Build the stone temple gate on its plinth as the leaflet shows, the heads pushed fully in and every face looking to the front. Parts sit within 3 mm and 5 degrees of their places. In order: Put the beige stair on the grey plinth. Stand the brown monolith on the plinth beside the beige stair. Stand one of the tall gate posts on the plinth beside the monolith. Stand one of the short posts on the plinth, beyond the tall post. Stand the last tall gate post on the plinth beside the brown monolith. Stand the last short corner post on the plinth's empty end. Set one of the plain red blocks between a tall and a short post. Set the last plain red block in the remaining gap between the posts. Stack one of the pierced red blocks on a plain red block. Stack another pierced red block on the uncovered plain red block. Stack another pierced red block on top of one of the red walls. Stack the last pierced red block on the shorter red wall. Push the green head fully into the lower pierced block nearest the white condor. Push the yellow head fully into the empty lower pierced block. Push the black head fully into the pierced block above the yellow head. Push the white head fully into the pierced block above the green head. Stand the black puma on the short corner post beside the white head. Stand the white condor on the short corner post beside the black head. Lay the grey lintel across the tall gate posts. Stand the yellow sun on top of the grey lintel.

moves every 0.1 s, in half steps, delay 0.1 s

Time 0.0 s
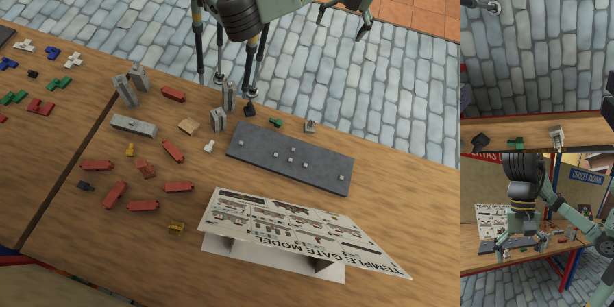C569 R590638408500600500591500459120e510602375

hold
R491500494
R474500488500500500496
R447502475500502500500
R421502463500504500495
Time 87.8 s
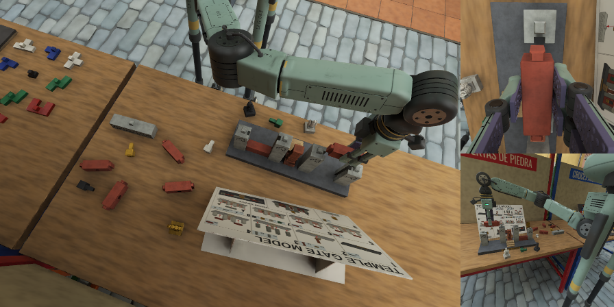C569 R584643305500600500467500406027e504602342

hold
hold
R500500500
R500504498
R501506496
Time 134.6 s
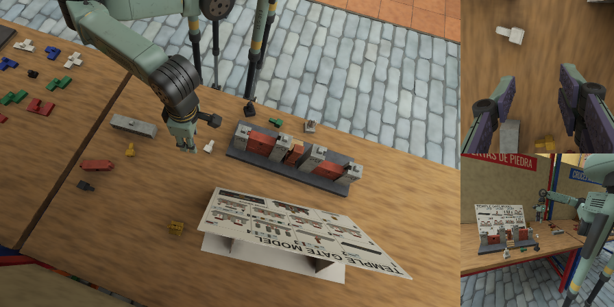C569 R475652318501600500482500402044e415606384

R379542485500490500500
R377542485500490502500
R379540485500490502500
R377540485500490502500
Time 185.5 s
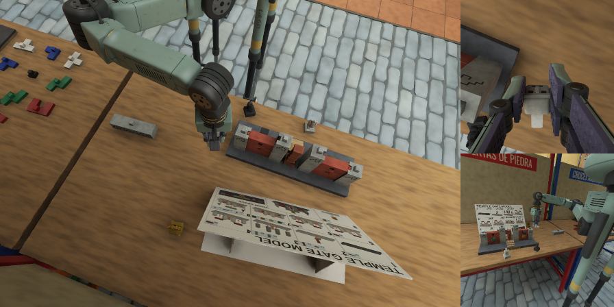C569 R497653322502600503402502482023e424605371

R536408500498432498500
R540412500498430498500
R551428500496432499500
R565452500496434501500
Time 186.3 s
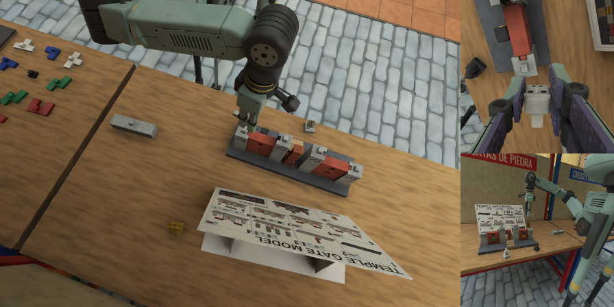C569 R523630322500600500460500408023e446594357

R599512500498434502500
R603512500498432502500
R601512500496434501500
R601512502496432501500
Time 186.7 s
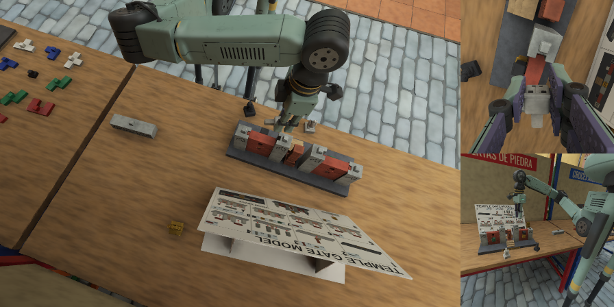C569 R543632322499600499507499400023e463596348

R601510502498432502500
R601512500498432502500
R599516500498432502500
R595522499497432504500
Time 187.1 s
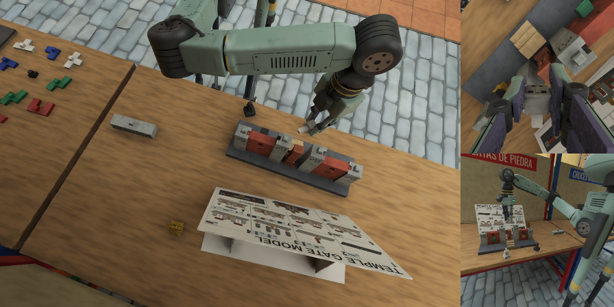C569 R562634322498600497548498412023e478598343

R587534500497434504500
R579550500498436502500
R565566500498444502500e545516499
R547576497498456502500e533514499
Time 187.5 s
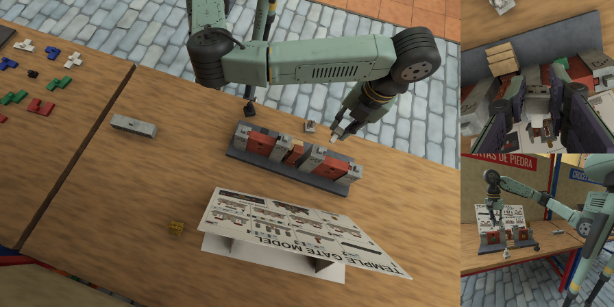C569 R582643322498600495586499450023e499602341

R527580498498472502500
R512578498500486500500
R504562499
R500542500
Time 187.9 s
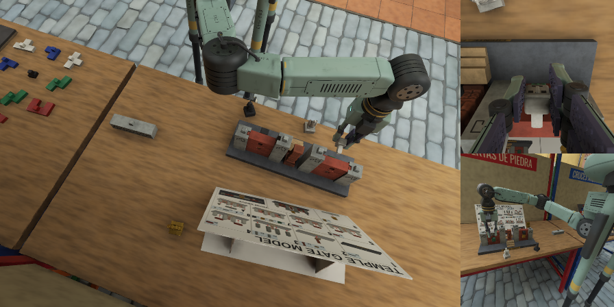C569 R588657322497600493594501466023e501607341

R498520500
R498508500
hold
hold
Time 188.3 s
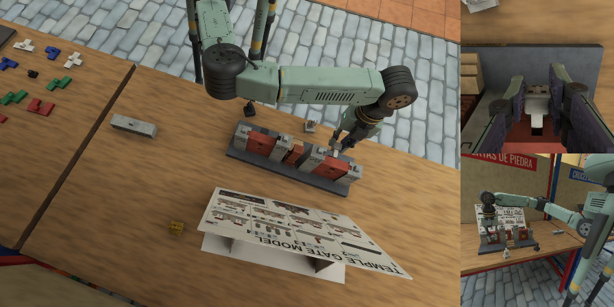C569 R588663322498600494594500466023e500610340

hold
R499498496
R497498493
R495500491
R495500491
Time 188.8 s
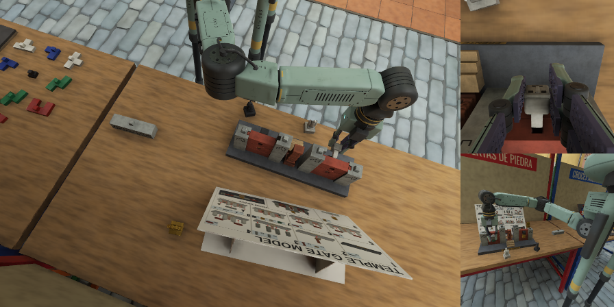C569 R587663321497600494594500466023e500610340

R496500489
R496500489
R496500489
R496500489
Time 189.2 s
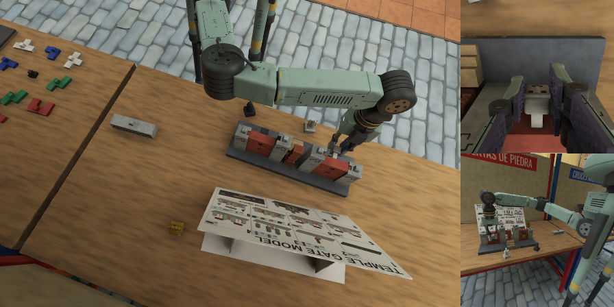C569 R586663319498600494594500466023e499610340

R498500489
R498500489
R497500491
R495500491
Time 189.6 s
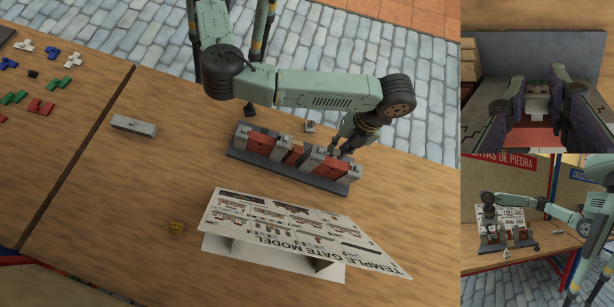C569 R586663317497600494594500466023e499610340

R496500489
R496500489
R497500491
R497500491
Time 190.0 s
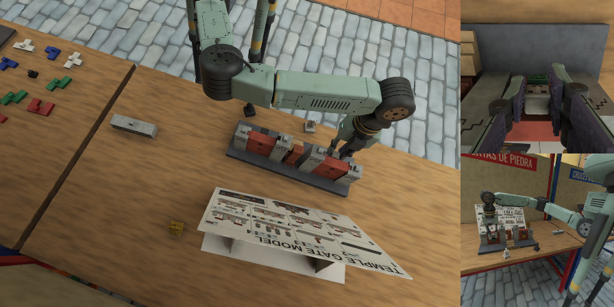C569 R585663315497600494594500466023e499610340

hold
hold
hold
R500500500500500500514
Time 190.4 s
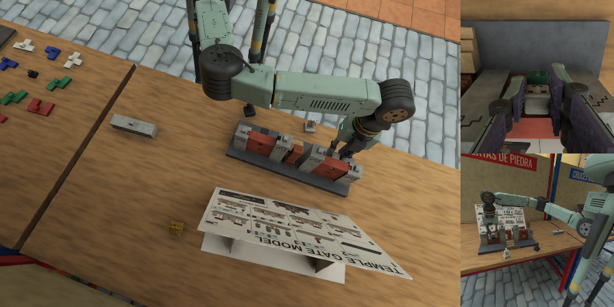C569 R585663314497600494594500466023e499610340

hold
hold
hold
hold
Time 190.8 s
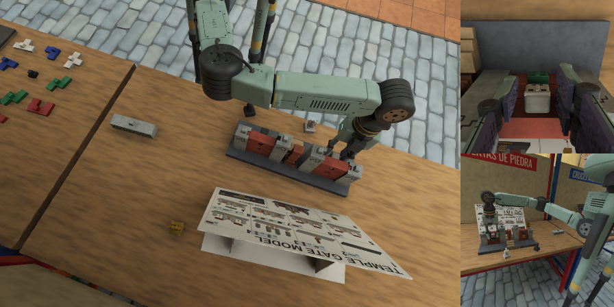C569 R585663314497600494594500466037e499610340

hold
R500498500
R502494502
R501482504
R503464509
R498450510500498500500
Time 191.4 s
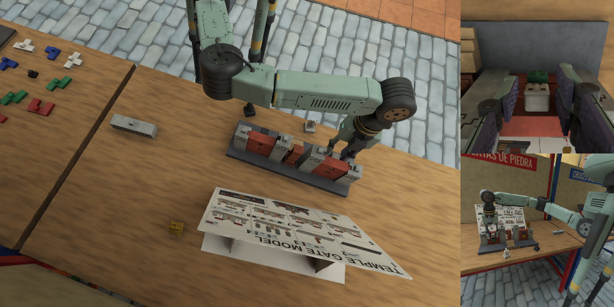C569 R585661315497600494594500466037e499608340

R492440513502496500500
R472450522504492501503
R452472537506488501500
R429498552510482502505
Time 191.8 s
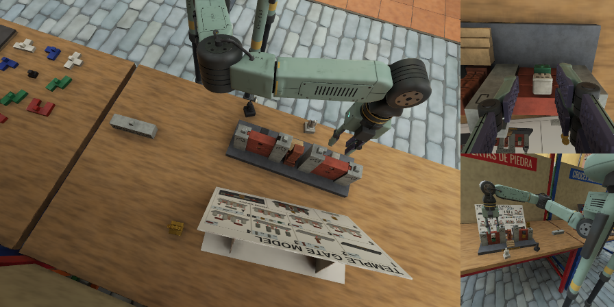C569 R581650319498600495595501470040e494604341

R415516565514478502500
R406526572514474502504
R401530575514472500500e397500514
R403530574516474501504e400500521
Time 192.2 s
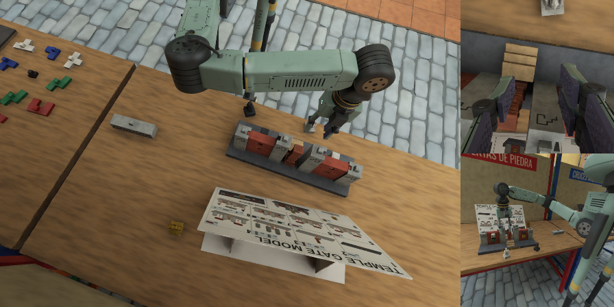C569 R566653330497600501599503483047e480606341

R403532576516474501500
R403532576516474501504
R401530575516474501500
R406528572514474498504
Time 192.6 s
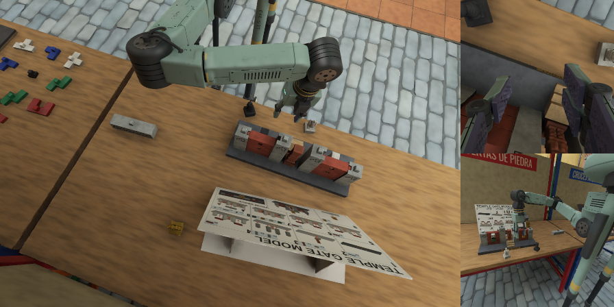C569 R544659348497599511600503505054e454610347

R414526567514476498500
R428524555512480500500
R447518540510486500500e449512530
R468510525506492499500e468494523
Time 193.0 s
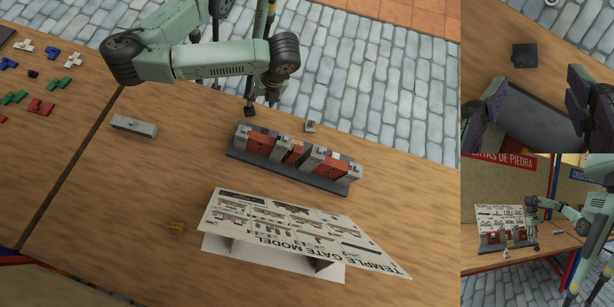C569 R529664359496598517598501519058e442616353

hold
hold
hold
hold
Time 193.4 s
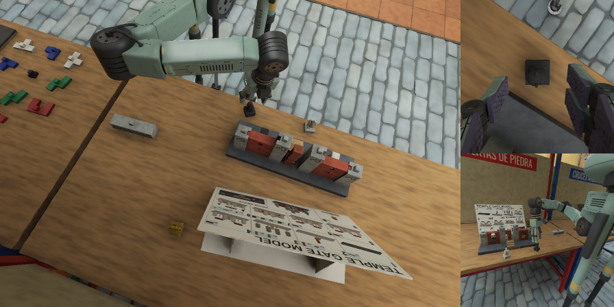C569 R525665362496598520597500523058e438616356

R500506500
R500516500
R500528500
R500540500
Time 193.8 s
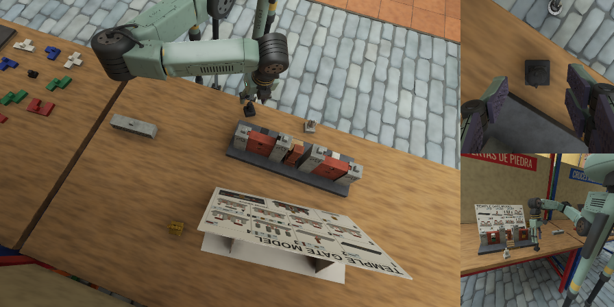C569 R525667362496598520597500523058e438616356

R502548500
R502554500
R500554500
R498548500500500500500
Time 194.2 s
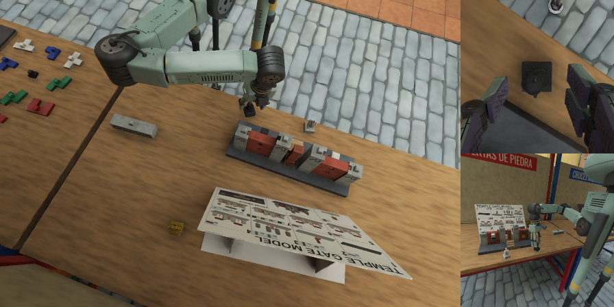C569 R525678362496598520597500523058e438623355

R500536500
R500522500
R500510500
hold
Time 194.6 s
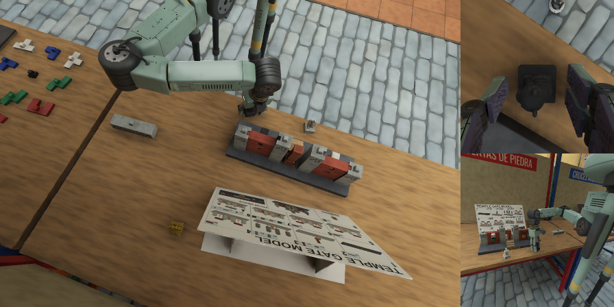C569 R525684362496598520597500523058e438625355

hold
R500500500500500500470
hold
hold
hold
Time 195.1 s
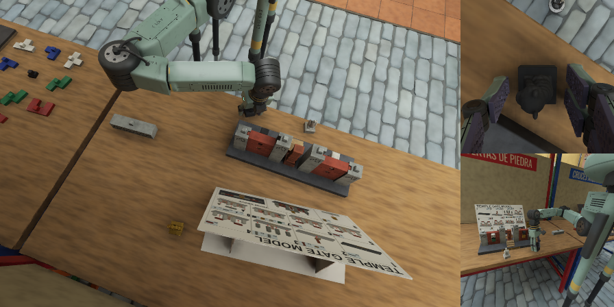C569 R525684362496598520597500523050e437625355

hold
hold
hold
hold
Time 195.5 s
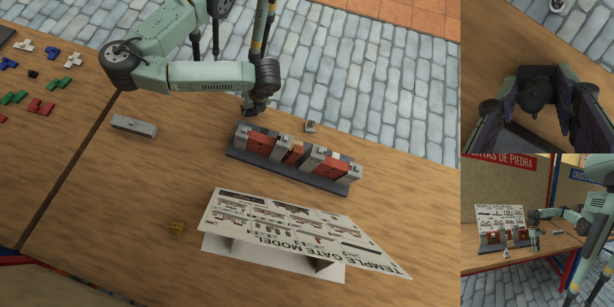C569 R525684362496598520597500523036e438625355

hold
hold
R511490494498510502500
R525476486496520501500
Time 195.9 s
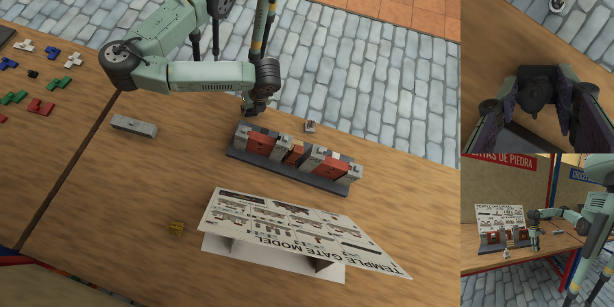C569 R525684362496598520598500522036e438625355

R545456475493536503500
R562440465493550503500
R573428459491560503500
R578424456491566503500
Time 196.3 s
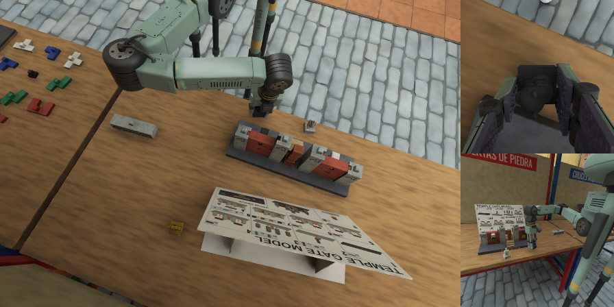C569 R533676358498598517600502499036e444619351

R580422456492568501500
R578424456492566499500
R578424456492566499500
R578424454494568497500
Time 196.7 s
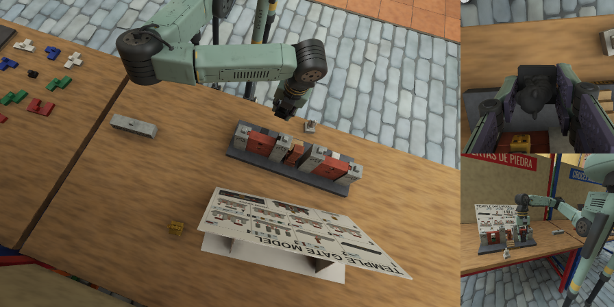C569 R551659347504599511585502448036e461603346

R577432451496566497500
R578440443497566495500e566468494
R573462435497566495500e565494488
R573478421497568493500e563502488
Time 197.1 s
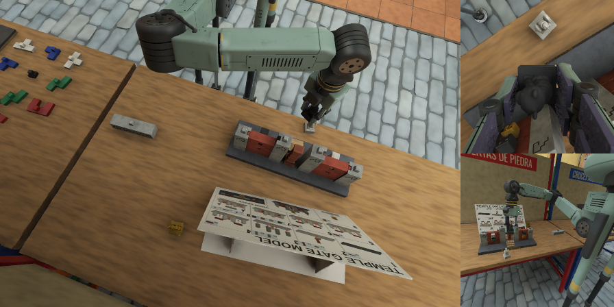C569 R568645336510599505552499414036e475596345

R571496412497566493500
R572502406497566491500
R568508405499566492500
R565510407500564490500
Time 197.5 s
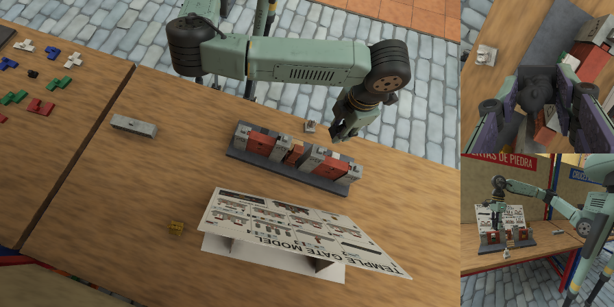C569 R582644318515599499506498400036e489596343

R560518416500556490500
R547524435499544492500
R529528458499528496500
R514524478498514498500
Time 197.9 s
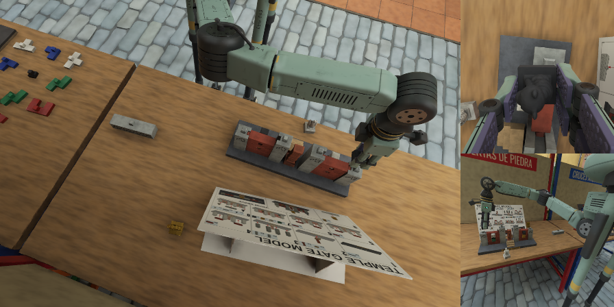C569 R593646304519598495472500404036e500598343

R503518492498506498500
hold
hold
hold
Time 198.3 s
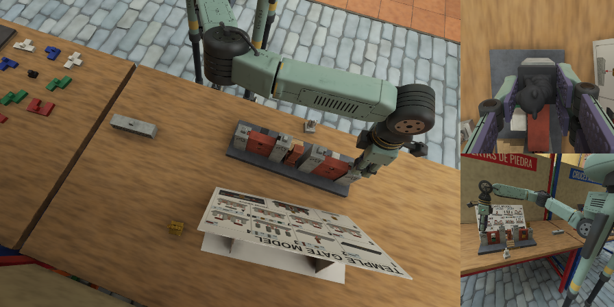C569 R595650301520598493466500406036e501600342

R498502500
R498506500
R498510500
R500510500
R500510500
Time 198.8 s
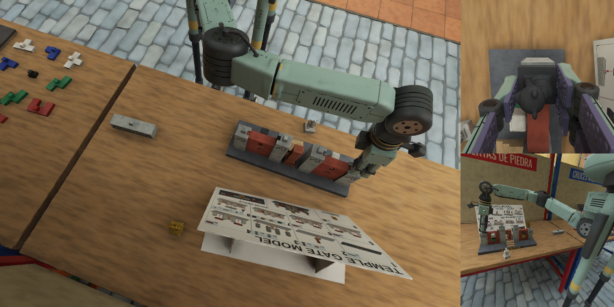C569 R595651301520598493466500406036e501601342

R500510500
R500512500
R500512500
R500512500
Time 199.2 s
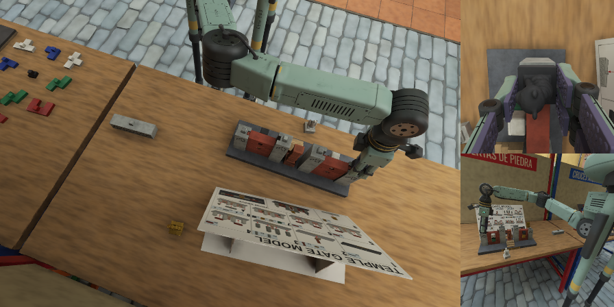C569 R595654301520598493466500406036e500602342

R500510500
R500508500
hold
hold
R500500500
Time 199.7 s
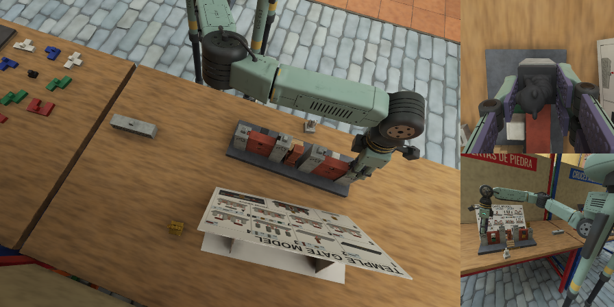C569 R595655301520598493466500406036e500602342

hold
hold
hold
R500500500500500500513
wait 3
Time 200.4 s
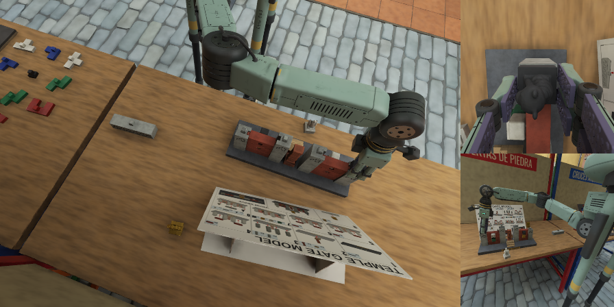C569 R595655301520598493466500406047e500602342

R500496500
R500486500
R500466500
R500442500
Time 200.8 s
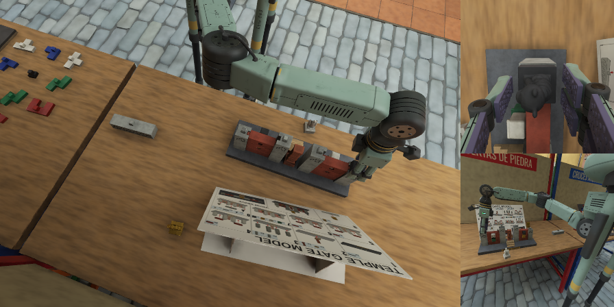C569 R595653301520598493466500406049e501601342

R499420506502504500500
R496406514504512503500
R489410531506524503503e503458517
R481428554510540504500e488470510
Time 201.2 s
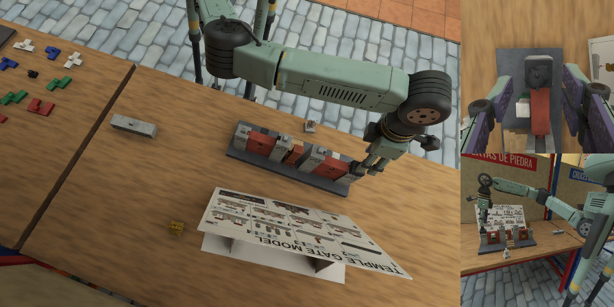C569 R594639302519598493462501407049e502595344

R472460575511552506503e471486504
R465500592513562506500e458502495
R462536599513566506500e450506494
R462564601513568508500e453522489
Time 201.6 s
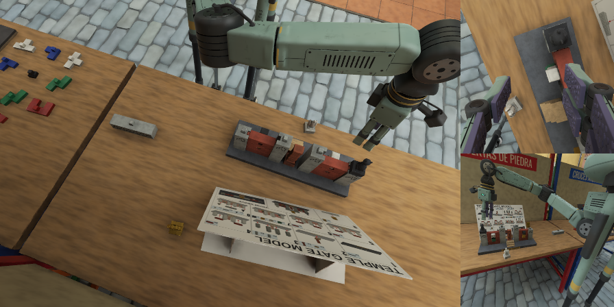C569 R589630316514599494433505426053e497591345

R464578598513566508504e464532486
R468596586511566508500e474532488
R470606572511568510500
R476606561509562509500
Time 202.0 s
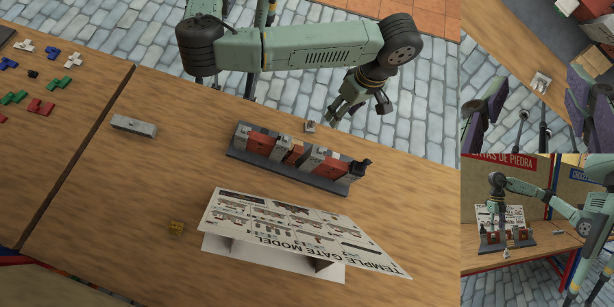C569 R581648338506600497404505472057e488597343

R482596552507554507500
R486574538505542505500
R490546523503528505503
R496520510502512502503
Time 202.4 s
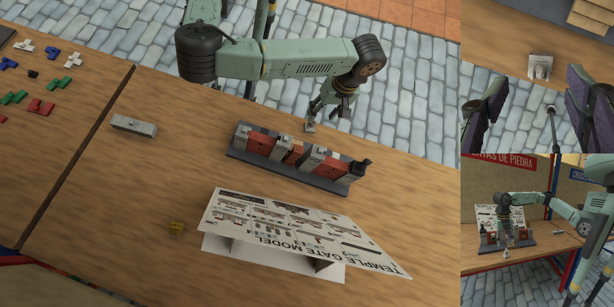C569 R578664347501600499400501505057e487599342

hold
hold
hold
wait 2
R500506500
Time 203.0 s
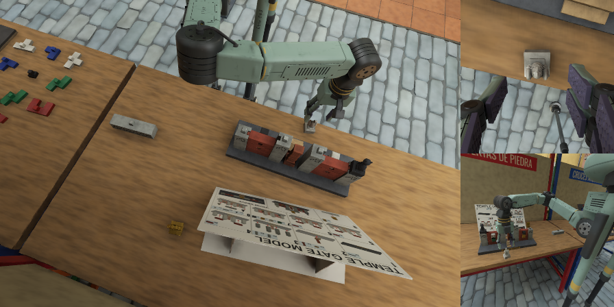C569 R577667348500600500400500510060e488600342

R500514500
R500528500
R500538498
R500548500
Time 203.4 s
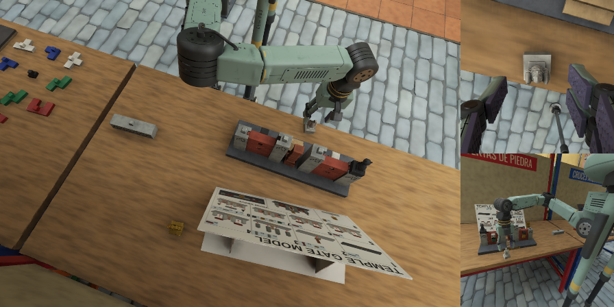C569 R577672348500600500400500510060e488602341

R500552500
R500552500
R500546500
R500534500
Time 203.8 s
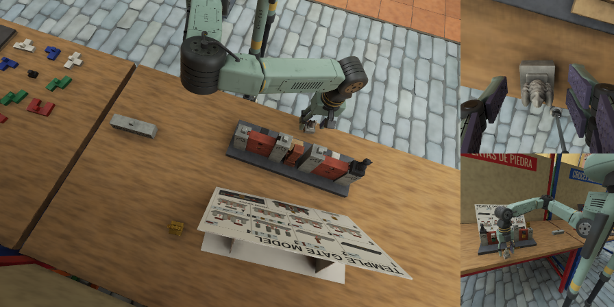C569 R578681348500600500400500510060e489606340

R500524500
R500510500
hold
hold
